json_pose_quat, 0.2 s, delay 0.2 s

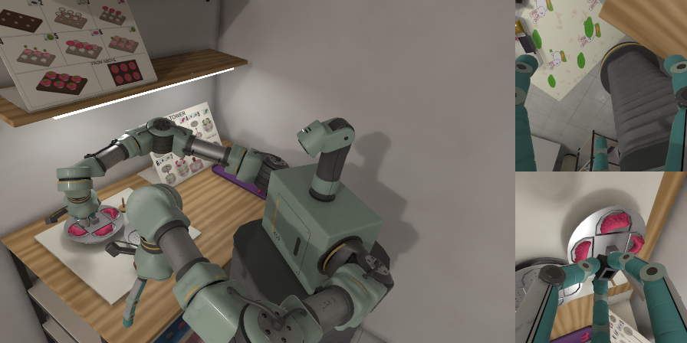R 592 -392 979, 2 -42 -91, 2 -91 42, 15, tips 0 -10 147, 16 8 149, -16 9 149. L 450 50 1106, 0 0 -100, 0 -100 0, 142, tips 0 82 147, 71 -41 147, -71 -41 147. Base. Camera 522 495 1721, -43 -72 -55, -89 43 13
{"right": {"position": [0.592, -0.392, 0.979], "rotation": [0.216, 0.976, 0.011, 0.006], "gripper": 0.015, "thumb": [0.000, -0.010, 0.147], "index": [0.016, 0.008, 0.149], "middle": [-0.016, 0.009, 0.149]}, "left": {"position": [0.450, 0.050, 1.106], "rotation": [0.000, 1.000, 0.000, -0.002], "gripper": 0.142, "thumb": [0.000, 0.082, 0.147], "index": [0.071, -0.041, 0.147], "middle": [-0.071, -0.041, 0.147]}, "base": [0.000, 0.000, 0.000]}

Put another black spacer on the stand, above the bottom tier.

{"right": {"position": [0.571, -0.463, 1.044], "rotation": [0.211, 0.952, 0.216, 0.048], "gripper": 0.000, "thumb": [0.000, -0.009, 0.146], "index": [0.011, 0.007, 0.147], "middle": [-0.011, 0.007, 0.147]}, "left": {"position": [0.450, 0.049, 1.106]}}
